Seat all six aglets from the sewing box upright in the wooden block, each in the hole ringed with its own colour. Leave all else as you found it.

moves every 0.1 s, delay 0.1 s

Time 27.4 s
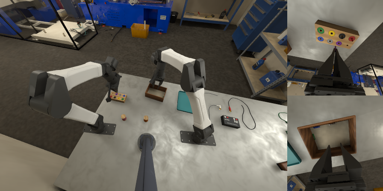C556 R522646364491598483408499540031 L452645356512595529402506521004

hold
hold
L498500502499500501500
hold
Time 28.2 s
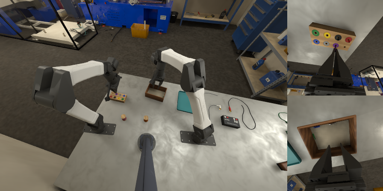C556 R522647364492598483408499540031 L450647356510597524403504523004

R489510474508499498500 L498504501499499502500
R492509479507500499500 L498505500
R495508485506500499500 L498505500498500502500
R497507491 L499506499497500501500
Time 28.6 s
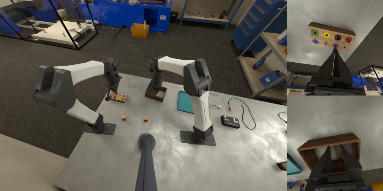C556 R517653354495599490408499539031 L450648357509597524403503522004

R499506495504500500500 L499507499497500501500
R499503498 L500508500497500501500
L500507501
hold
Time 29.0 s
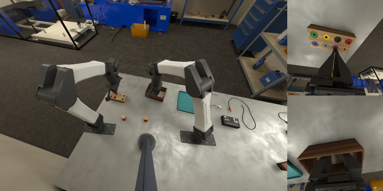C556 R517656351495600494408498539031 L450650356508598520403504522004

L499503501499500500500
R499500499501501499469
hold
R499500500501500500500
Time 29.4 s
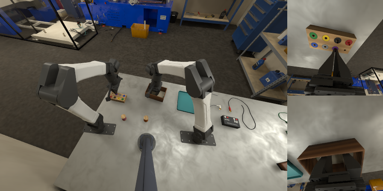C556 R517656351496600494408499540021 L450650356508598520403504522004

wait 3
R500491501 L501503502
R501483504503500499500 L501505504500500500514
R503482515509500499500 L500504504500500500500
R505485526514500498500
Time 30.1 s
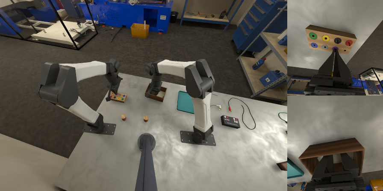C556 R518654352497600495408500540021 L449651356507598520402502522017

R507493524514499497500
R509501519511499497500 L502501502
R508506513508500498500 L501492500503500498500
R506509506 L503481499506500497500
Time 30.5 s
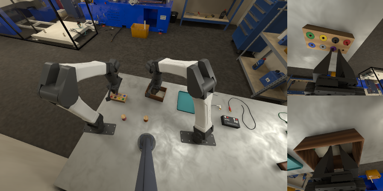C556 R520654358502600507408499539021 L449651357507598520402503522018

R503506502502500499500 L514474500507495493500
R502505502501500499510 L526473501507489489500
R503506502 L541475502508481483500
L550475501509476478500
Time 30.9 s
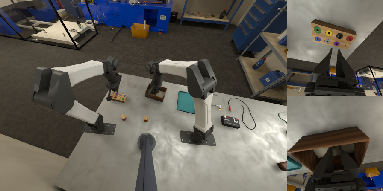C556 R521656359503600509408499539031 L455643356513595529401510513018

L556473500508472473500
R501505502 L556471496505472470500
R501495503502500500500 L551471493501475470500
R501485503503499501500 L544471492499479471500
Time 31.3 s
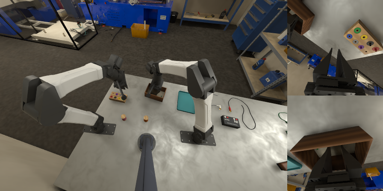C556 R521656359503600509408499539031 L476632356531583545413544479018

R497480499502491502500 L535475492498485476500
R493478497502482504500 L526481493499490481500
R491480498503473506500 L515489495499495488500
R492483498505465507483
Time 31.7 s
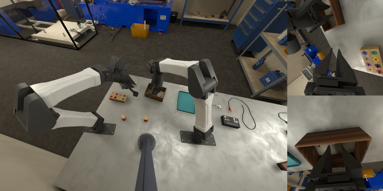C556 R520653357500600508403498525031 L488624354545573551435566462018

R495488497505460507500 L503498498500500498500
R497493496504458506500 L503498498
R499497495504458504500
R498497498505458505500
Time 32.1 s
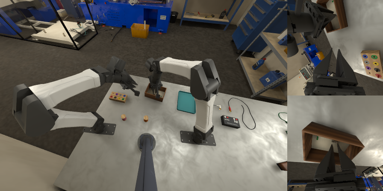C556 R520650356489599509404491472014 L489624354545573551436566461018

R496496501507457506500
R494496503508458507500
R493496504509462506500
R492496505508468506500
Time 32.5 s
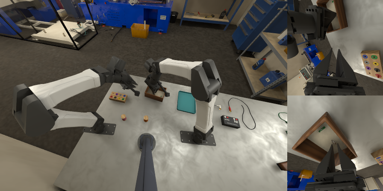C556 R519651356480598506430490429014 L489624354545573551436567461018

R492496504507475505500
R493496503506481504500
R495496502504489503500
hold
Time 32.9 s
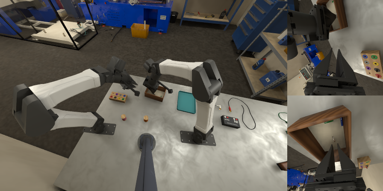C556 R518651358473596506461494408014 L489624354545573551436567461018

hold
R497508498500497501500
R497520497499497500500
R498524497499497500500
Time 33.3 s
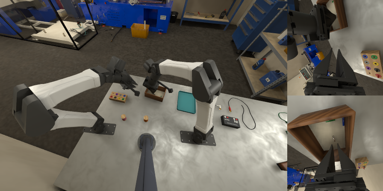C556 R518652358473596505463494407014 L489624354545573551436567461018

R498522498
R499516497
hold
R499510497498499500486
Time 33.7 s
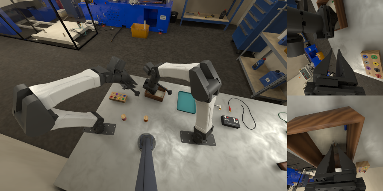C556 R517656358473596505464495407014 L489624354545573551436567461018

hold
R499510496
hold
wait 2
R499490498498502501500
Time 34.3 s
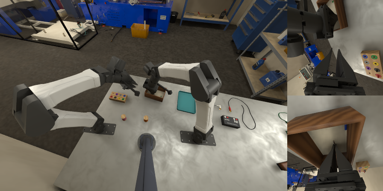C556 R517656358473596505464495407004 L489624354545573551436567461018

R499471499497507502500
R495461496491516503500
R492459495487526505500
R488465493483534505500
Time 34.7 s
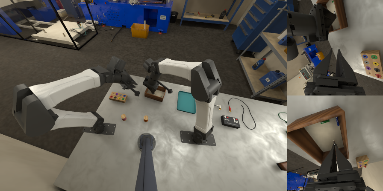C556 R516646356471596500447484417004 L489624354545573551436567461018

R487475489479537504500
R485484488477538503500
R484489489476538502500
R483491493475537501500
